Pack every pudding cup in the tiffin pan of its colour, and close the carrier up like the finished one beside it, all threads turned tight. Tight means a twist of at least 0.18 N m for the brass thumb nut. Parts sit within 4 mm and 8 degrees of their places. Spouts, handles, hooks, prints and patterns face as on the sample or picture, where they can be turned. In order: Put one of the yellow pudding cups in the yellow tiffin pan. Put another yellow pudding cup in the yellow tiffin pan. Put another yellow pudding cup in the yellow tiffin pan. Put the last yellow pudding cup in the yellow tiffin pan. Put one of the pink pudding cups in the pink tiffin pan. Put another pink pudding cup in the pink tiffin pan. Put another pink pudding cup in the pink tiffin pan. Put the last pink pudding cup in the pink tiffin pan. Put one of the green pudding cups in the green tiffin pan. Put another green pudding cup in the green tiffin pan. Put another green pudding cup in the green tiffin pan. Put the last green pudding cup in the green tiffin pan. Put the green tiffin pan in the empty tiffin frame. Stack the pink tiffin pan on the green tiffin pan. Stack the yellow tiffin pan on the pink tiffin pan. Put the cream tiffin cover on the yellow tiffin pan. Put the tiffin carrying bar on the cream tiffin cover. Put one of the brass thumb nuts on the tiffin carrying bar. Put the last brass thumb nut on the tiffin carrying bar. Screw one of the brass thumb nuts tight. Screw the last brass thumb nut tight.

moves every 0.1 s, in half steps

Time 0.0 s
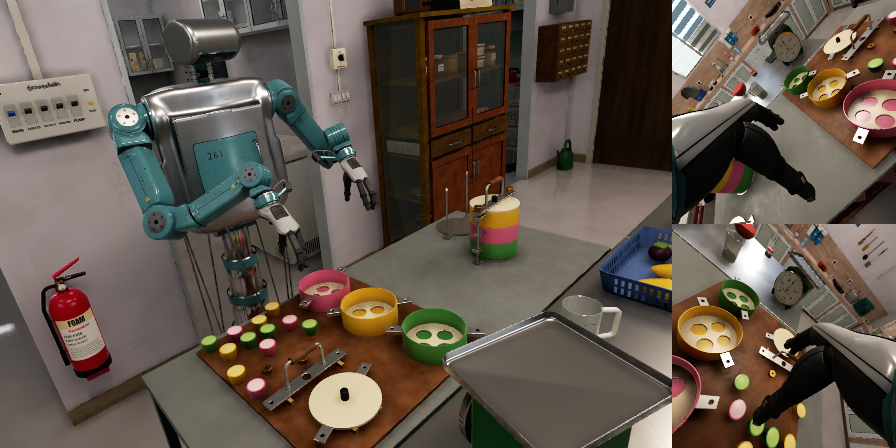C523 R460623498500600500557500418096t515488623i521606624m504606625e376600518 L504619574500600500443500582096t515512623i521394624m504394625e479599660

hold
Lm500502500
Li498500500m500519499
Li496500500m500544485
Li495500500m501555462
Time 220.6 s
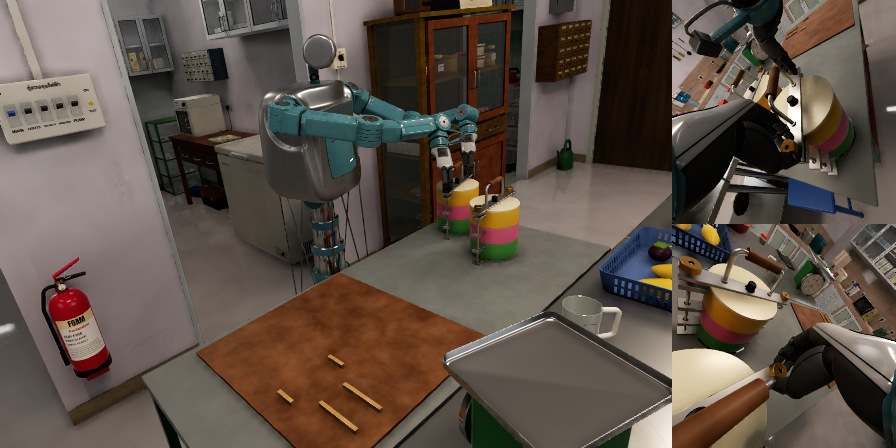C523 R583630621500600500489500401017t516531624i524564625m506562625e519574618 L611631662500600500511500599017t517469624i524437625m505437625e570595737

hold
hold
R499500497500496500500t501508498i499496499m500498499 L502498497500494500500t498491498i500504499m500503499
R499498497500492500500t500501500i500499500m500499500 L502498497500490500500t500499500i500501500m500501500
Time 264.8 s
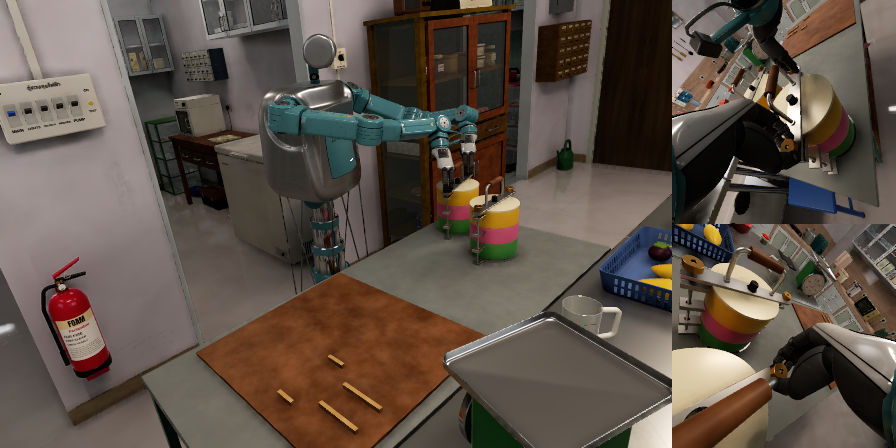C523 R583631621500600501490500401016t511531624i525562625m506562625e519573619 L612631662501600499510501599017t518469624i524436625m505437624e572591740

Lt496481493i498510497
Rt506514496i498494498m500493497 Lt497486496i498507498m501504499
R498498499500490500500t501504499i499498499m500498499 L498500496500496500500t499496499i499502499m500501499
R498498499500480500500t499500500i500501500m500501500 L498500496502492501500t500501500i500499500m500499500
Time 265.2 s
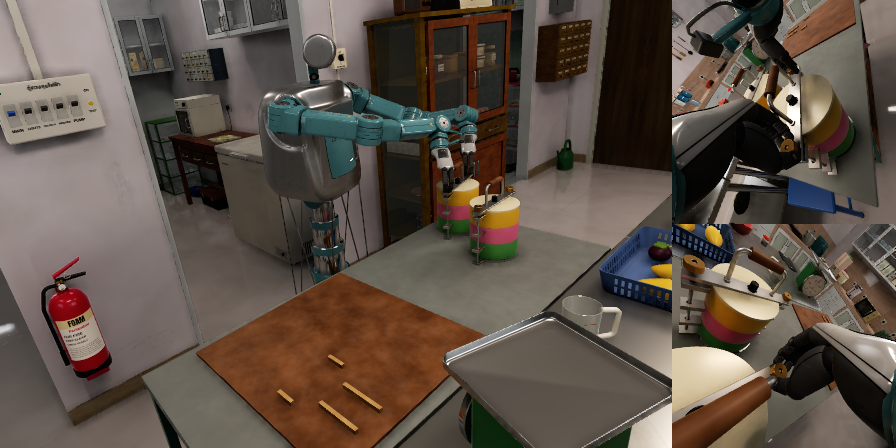C523 R583631621500600500491500400017t512531624i525562625m506562625e519573617 L611631662500600499510501599017t518469624i524436625m506437624e572591740

R498498499500476500500t499499500i500501500m500501500 L498500496502490501500t500501500i501498500
R500500500500466500500t499499500i500502500m500502500 L498500499501478498500t500501500i501498500m500498500
R501500498500440500500t500498500i500502500m500503500 L500502500501444498500t500501500i500498500m500498500
R501500498500414500500t500497500i500502500e468486410 L497502501502412501500i500498500e479532532
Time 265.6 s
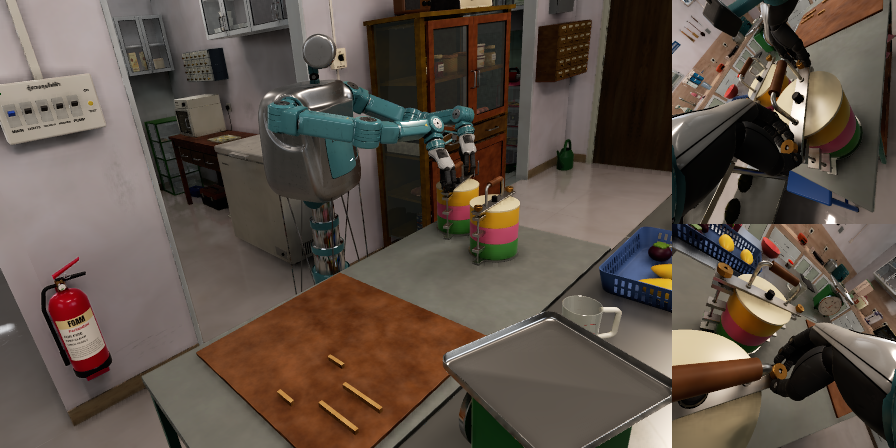C523 R583631621500600500522500402022t511528624i525565625m506565625e516573608 L611631662500600501488499599023t518472624i525434625m505435624e571593744

R498500499502400501500t500498499 L498500499500394500500
R498500499502396501500 L498500499500388500500
R500500500502396501500t501500500m500501500e447482415 L501500498498386499500
R500500500501396498500t502500501i500501500 L501500498498386499500t499500500
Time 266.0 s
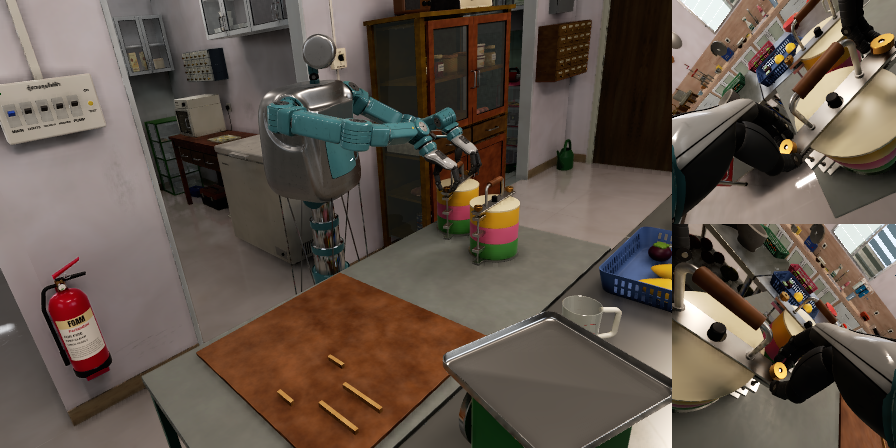C523 R583631621499600500582500443025t512526623i525566625m506566625e507569589 L611631662500600500421499561024t518473624i524433625m505434624e566600743

R500500500503394499500t503500501i499501500m500501500 L500498500500386500500
R501500498502402501500e461482455 L498500499502394501500t499501500
R504498498501438498500 L498500499503432499500
R503498499501476498500
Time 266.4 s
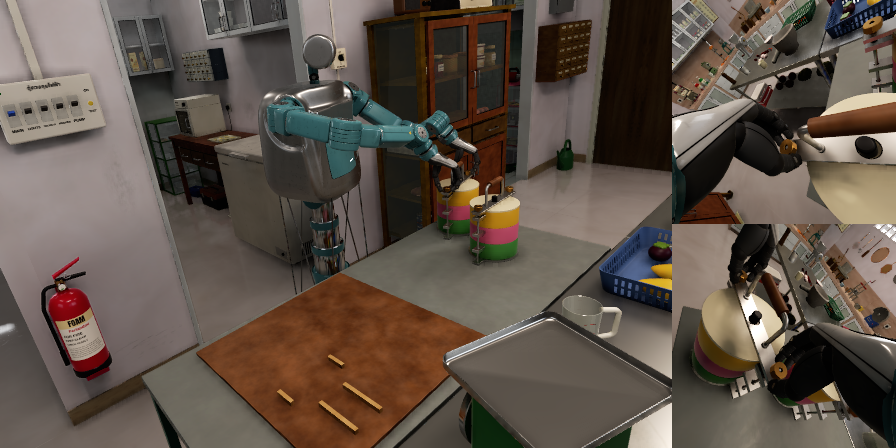C523 R583631620500600499600500501026t514526624i524567625m506567625e499566579 L611631661499600499400499500025t517473624i524433625m505434624e564603728

hold
L499500502500500500500
Rt501499500 Lt499500500m501499501
Rt501502500i500498500m500498500 Lt498497500i499502500m501501501
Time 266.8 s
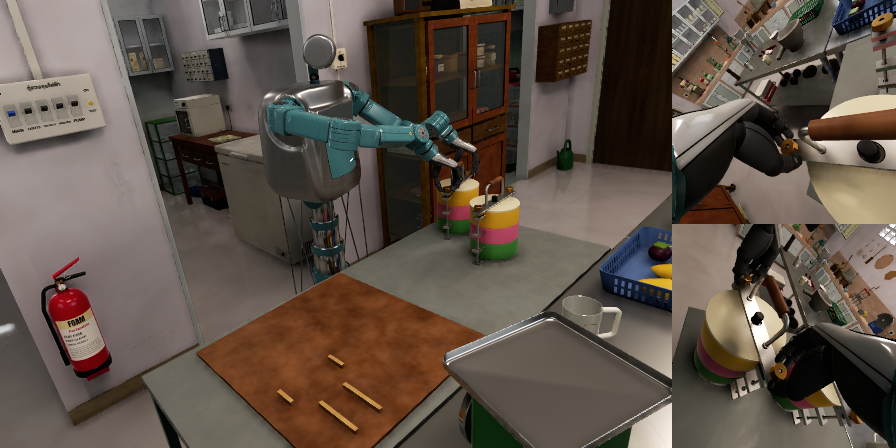C523 R583631620500600500600500506026t515526624i524567625m506567625e499566579 L611631662500600500400500495025t517474624i524433625m506434625e564603728

Rt500505500i500496500m500495500 L503502499t498495500i499504500m501503501
Li499504500m500505500
R501500498t500504500i500496500m501495500 Lt499498500i500504500m500505500
Rt501504499i500498499m500498499 Lt500495499i500501500m500502499
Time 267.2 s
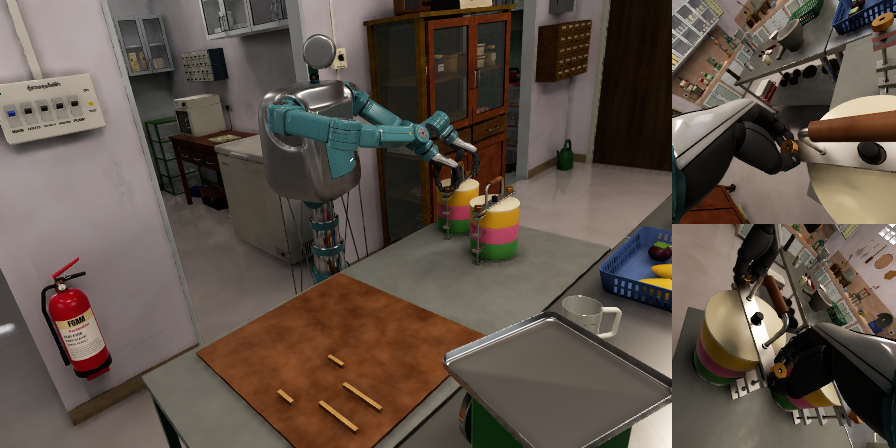C523 R583631620500600500600500506020t515529625i524565625m506563626e499566579 L611631662500600500400500495020t515471625i524436625m506436626e564603727

Rt502514496i499494498m500494497 Lt501485495i499506498m500507497
Rt503524491i498489496m499490495 Lt502475491i498510497m499511495
R500500500t503526490i498488496m499489495 Lt503473489i498512496m499513494
Ri498487496m499488495 L501500498i498513496m499514494
Lt502474490
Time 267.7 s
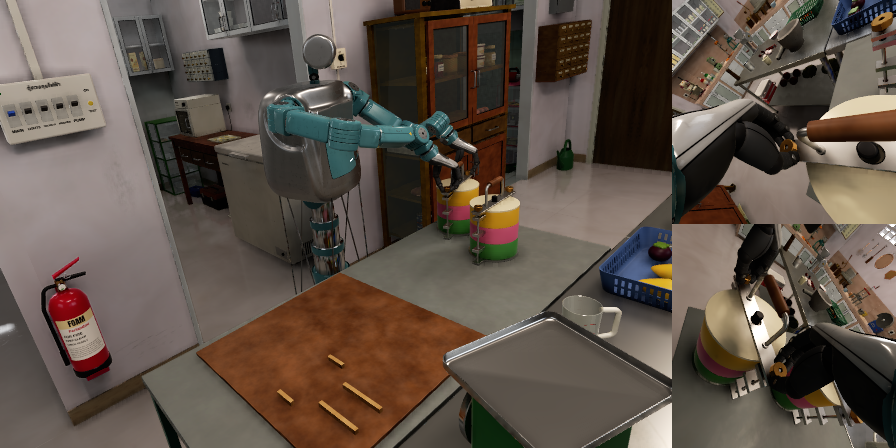C523 R583631620500600500600500506016t515532624i524564625m505562624e499567579 L611631662500600500400500495016t517468624i523437625m506437625e564603727

Lt500481494i499509497m500510496
Lt499483494i499508497
R502500501 Lt499482494
Lt500479493i499509497m500511496
Lt500477492i499511497m500512495
Lt500474490i498512496m500513494
hold
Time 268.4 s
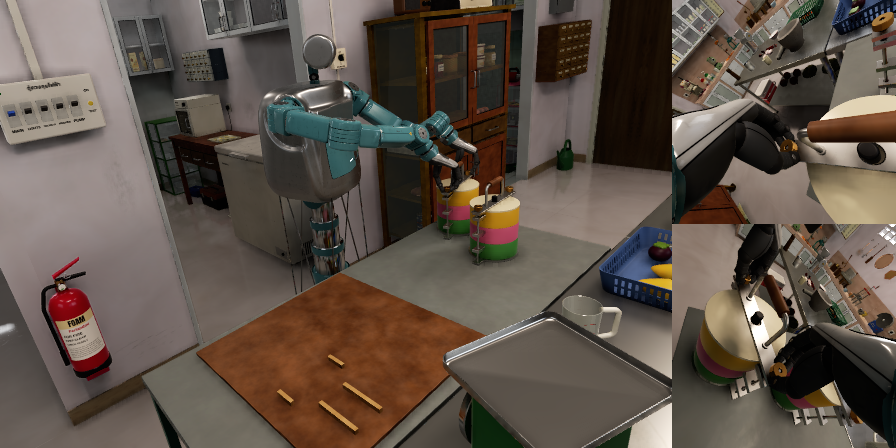C523 R583631620500600500600500506016t514531624i524563625m505561624e499567579 L611631662500600500400500494016t517469624i524438625m507437625e564603727

L500500500500508500500
L500500500500524500500m499513494
L500500500500536500500
L500500500500542500500
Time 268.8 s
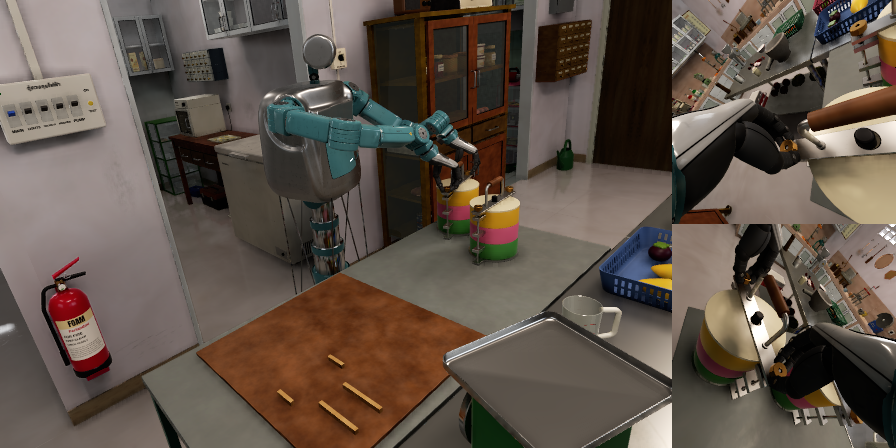C523 R583631620500600500600500506016t514531624i524563625m505561624e499567579 L611631662500600500400500509016t517469624i523438625m507437625e564603731

L500500500500542500500
L500500500500540500500
L500500500500540500500
L501500498499542502500t497474490i499512496m499512495
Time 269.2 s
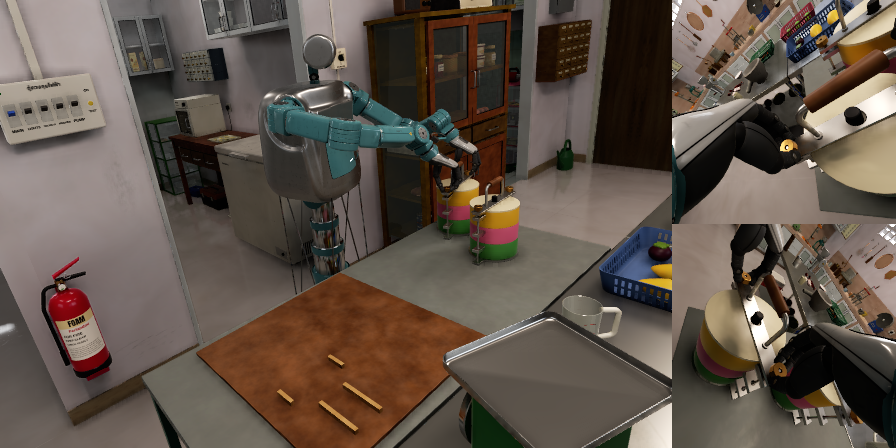C523 R583631620500600500600500506016t514531624i524563625m505561624e499567579 L611631662500600500409500541016t519469624i523437625m506438625e565602738

L501500498499542502500
L500500500500540500500
L502500501500540500500t496474490
L503500499500540500500
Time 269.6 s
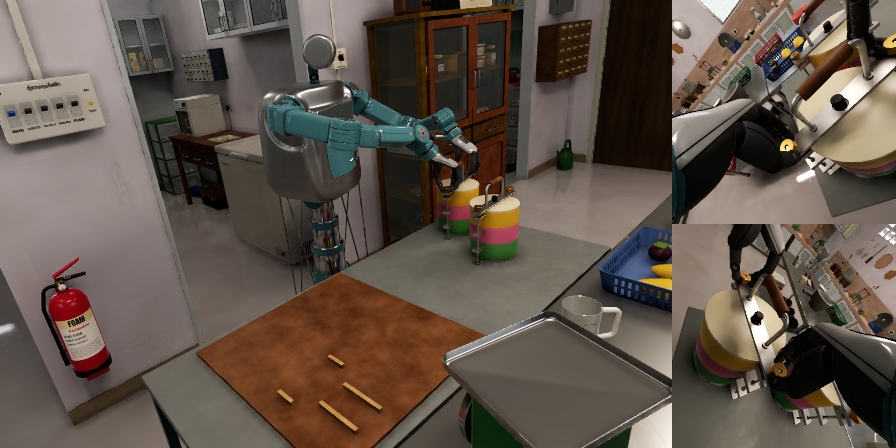C523 R583631620500600500600500506016t514531624i524563625m505561624e499567579 L611631662500600501425500566015t518468624i524438625m505439625e566600743

L501500498500540500500
Rt505525490i498487496m500490496 L499500497498542499500
L499500497499542502500t495475490
L499498497499542502500
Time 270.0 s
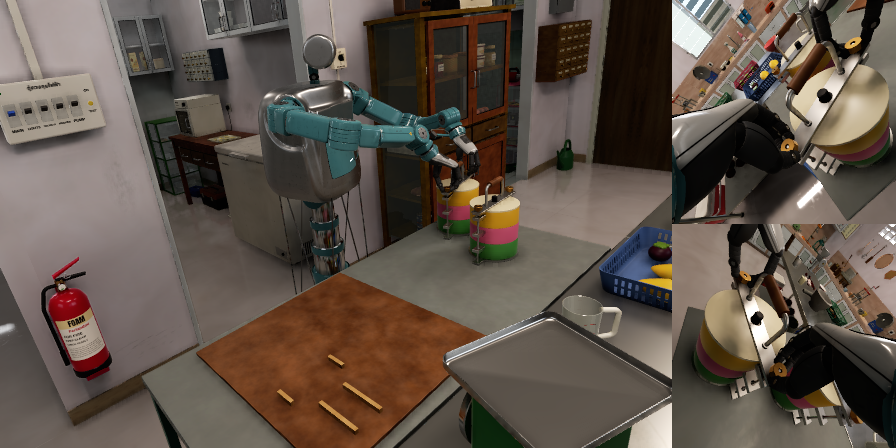C523 R583631620500600500600500506016t514531624i524563625m505561625e499567579 L611631662500600500444500583015t518468624i524437625m505440625e568598746

L500500496500540500500
L499500495500540500500
R502500501 L498498496500534500500t495475490m501508496
hold
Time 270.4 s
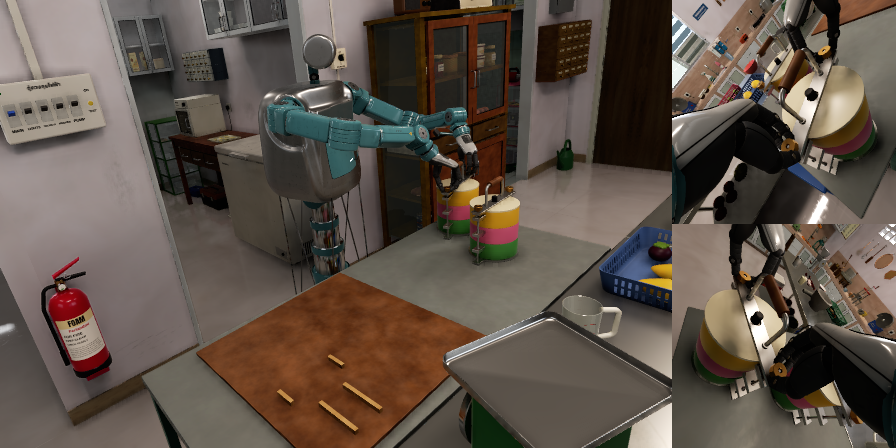C523 R583631620500600500600500506016t515531624i524563625m506561625e499567579 L612631662500600500469500595015t518468624i524437625m505440624e569596745

hold
hold
L496500495500518500500
L496500495500532500500t494475489i498513495
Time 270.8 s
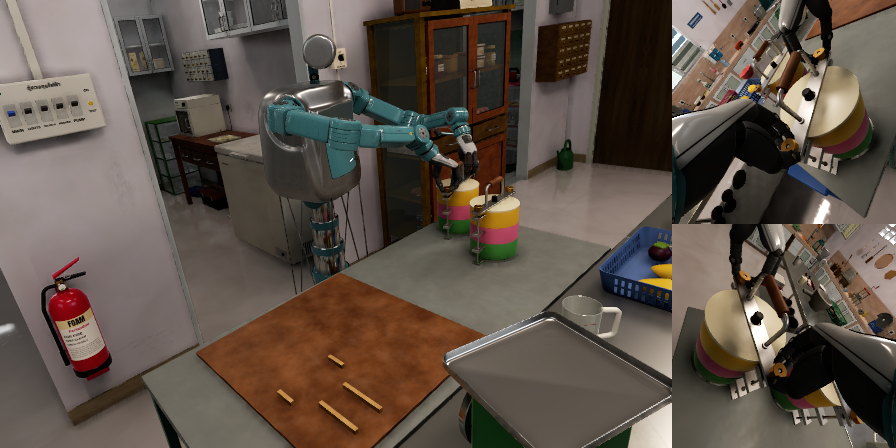C523 R583631620500600500600500506016t515531624i524563625m506561625e499567579 L612631662501600500474500596015t518468624i524437625m505440624e569595745

L496498495499526502500
hold
L496498495
Lt493475490m501508497
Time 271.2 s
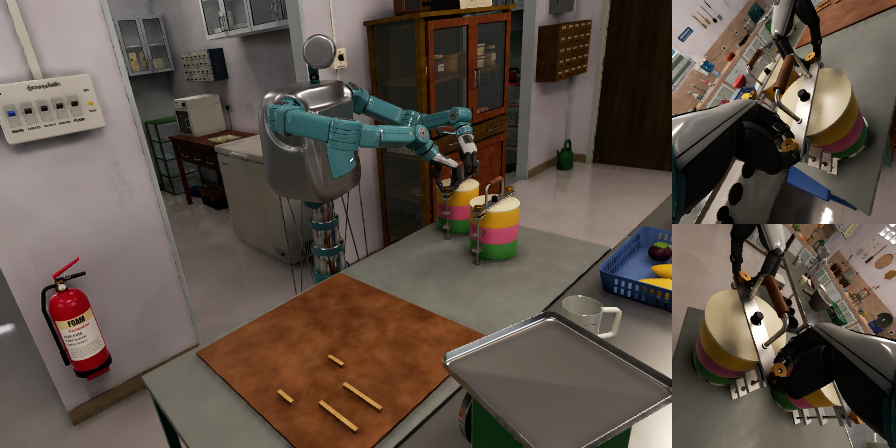C523 R583631620500600500600500506016t515531624i524563625m506561625e499567579 L612631662500600500484500599015t518468624i525437625m505440624e570594744

R502500501500502500500
R502500501500516500500
R502500501500532500500
R500500500500540500500
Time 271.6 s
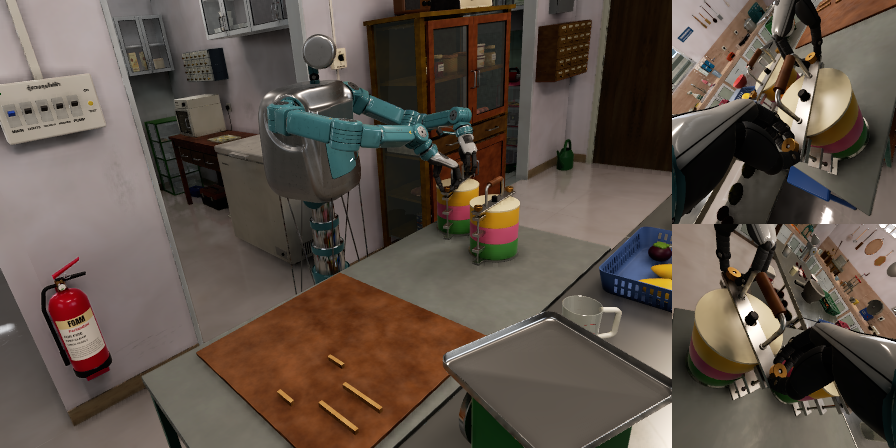C523 R583631621500600500600500491016t512531624i524562625m506561625e500567580 L612631662500600500484501599015t517469624i525437625m506440625e570594744

R500500500500542500500
R500500500500542500500t509526490
R500500500500542500500
R500500500500542500500e518498522
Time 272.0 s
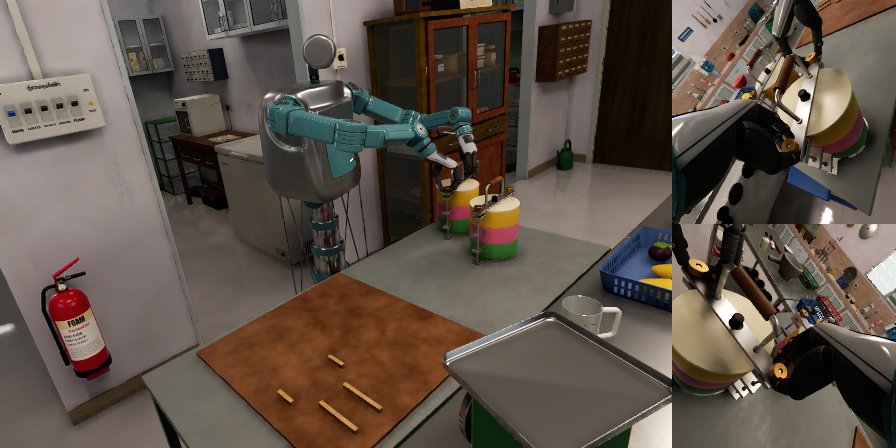C523 R583631621500600500593500463015t510531623i525561625m505562625e503569584 L612631662500600500484501599015t517469624i525437625m506440625e570594744

R501498498500540500500t513526490
R501498498500532500500
R501500498500522500500
R500500496500516500500 Lt492474490m500507497
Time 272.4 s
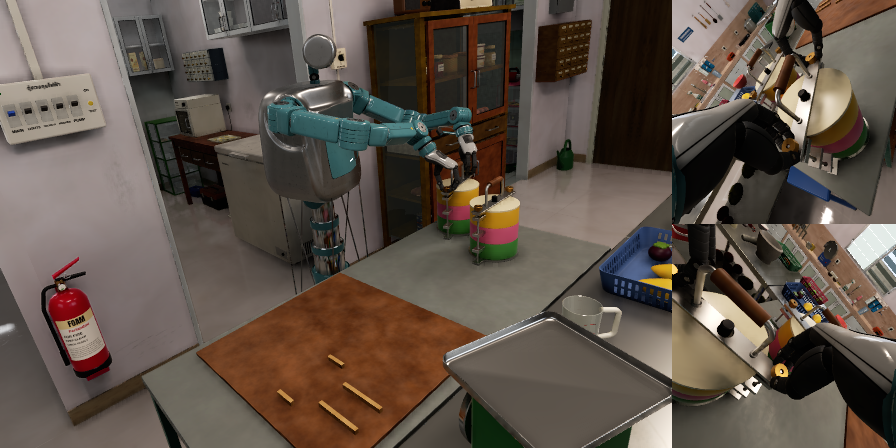C523 R583631621500600501584500446015t513532624i525560625m505563625e506569588 L612631662500600499484501599015t517469624i525437625m506440625e570594744

R500500496500514500500i497490496m500487494
R500500500500500500500 L500500500500500500500
hold
hold
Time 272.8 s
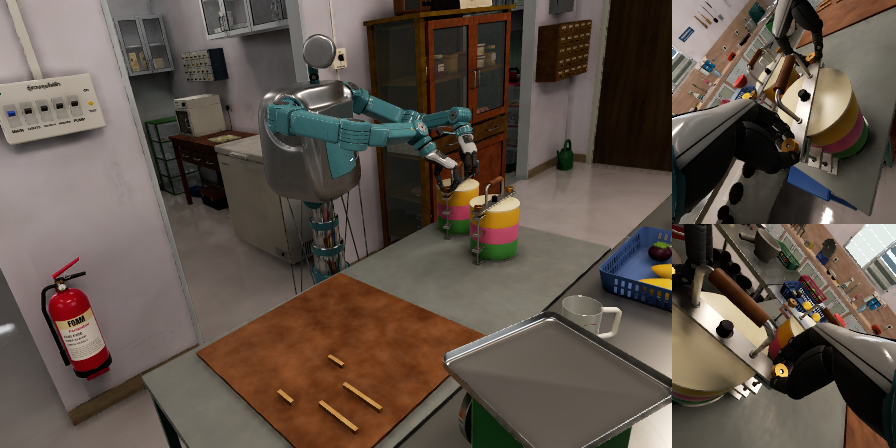C523 R583631621500600501584500445015t514532624i524561625m505563625e506569588 L612631662501600499484501599015t515468624i525437625m505440625e570594744

hold
L499500497
hold
R499500497500512500500 L498500496
R499500495500528500500 L496498495502502501500
R499500495498528499500 L494498494
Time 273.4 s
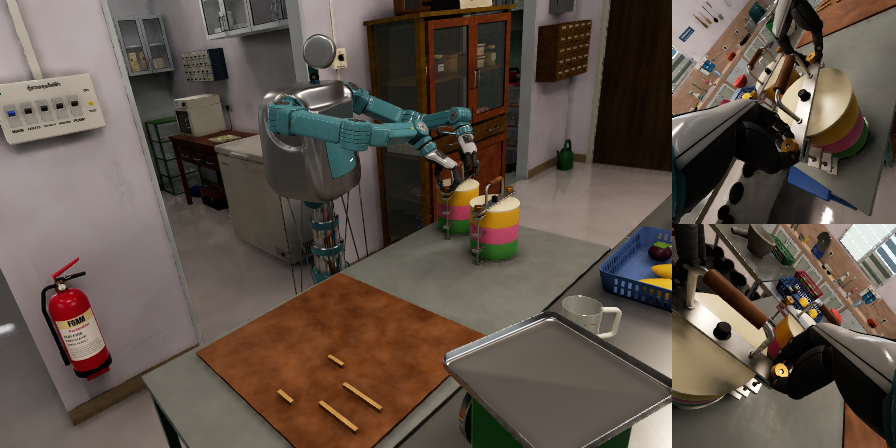C523 R583631621500600501578500438015t514532624i524561625m505563625e507570590 L612631662501600500484500599015t515468624i525437625m505439625e570594744

Li497514495m501508496
hold
Rt511525490
L498500499500500500500
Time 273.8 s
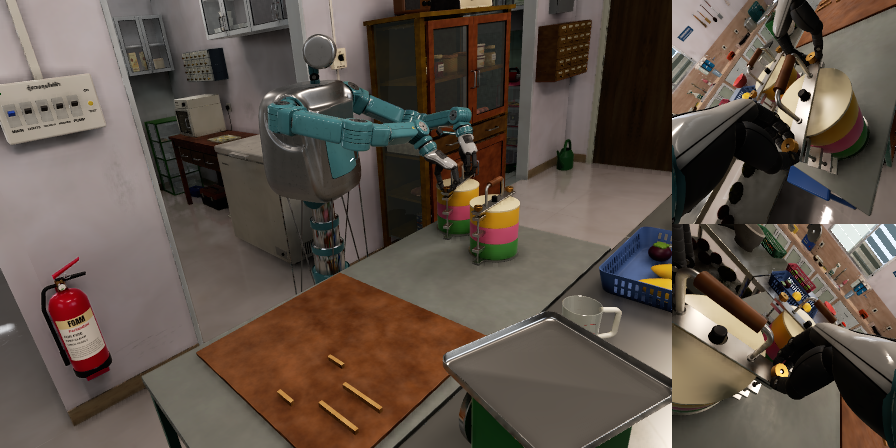C523 R583631621501600500575500434015t513532623i524561625m506563625e508570591 L612631662501600500483500599015t515468624i525437625m506439625e570594744

hold
hold
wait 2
L498500499500500500500t495475490i497515495
hold
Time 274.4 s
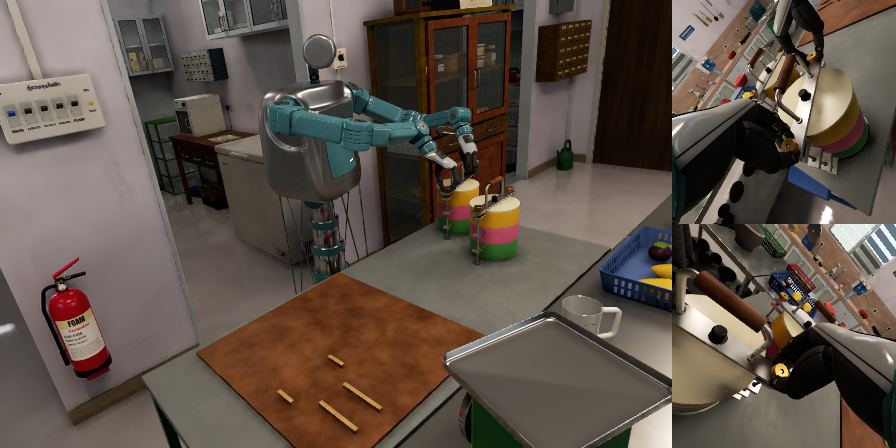C523 R583631621501600500575500434015t515532624i524561625m506563625e508570591 L612631662501600500482501598015t515468624i525437625m506439625e570595744

hold
hold
R500500493499492502500t506516495i498493498m500492497 L498500496502494501500t496485495i498509497m500505498
R498500492499484502500t501503500i500499500m500498500 L496498495502486501500t499497500i500502500m500501500
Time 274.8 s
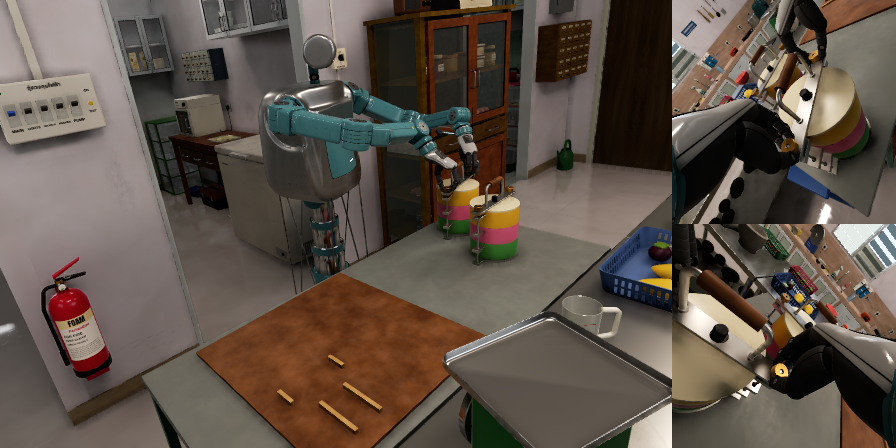C523 R583631621500600500578500437016t515531624i525561625m506563625e508570590 L612631662500600500478500598016t515469624i525437625m506439625e570595744

R498498492500480500500t500499500i500501500m500501500 L494498494502482501500t500501500i500499500m500499500
R499498495500482500500t500499500i500501500m500502500 L495496497499482502500t500501500i500498500m500498500
R499496495500488500500t499499499i500502499m500503499 L495494497500488500500t500501500i500497500m500498500
R499490497500492500500t499499500i500502500m500503500 L498490499500494500500t501501499i500497500m500498499
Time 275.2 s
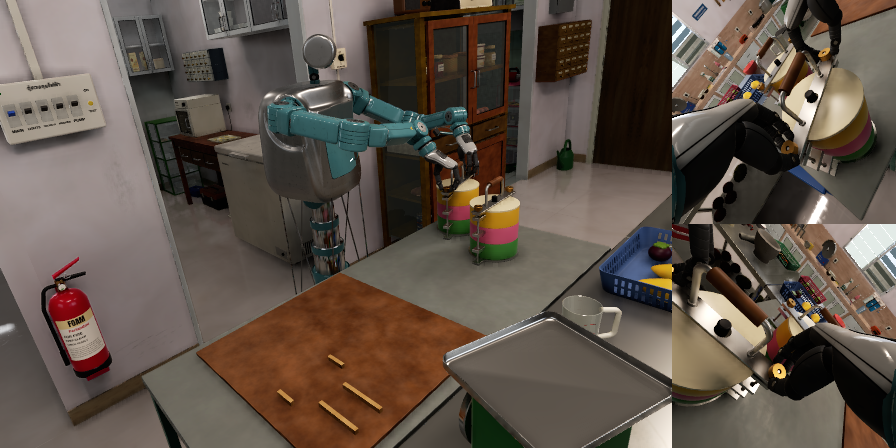C523 R583631620500600500584500446022t515528624i525564625m506566625e506570588 L611631662500600500468500595022t514472625i525434625m506435626e569595745

R498472499t499493500i500508500m500507500 L498474499t501507499i500493500m500493499
R497452498t500489500i500513500m500509500 L502452504500498500500t501512499i499490500m501487499
R486428488500506500500t500491500i499510500m501508500e492458482 L507426520500492500500t500510500i499493500m501489500
R471412474500510500500i499505500e482448471 L515410538500486500500t500505500m501495500
